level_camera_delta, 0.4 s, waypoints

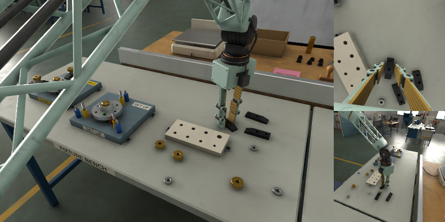R 204 551 705, 0 100 0, 87 0 49, 42. Base. Camera 579, -3 58 81, 100 5 0

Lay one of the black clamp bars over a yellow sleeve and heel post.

R500501500500501500473 B500500500
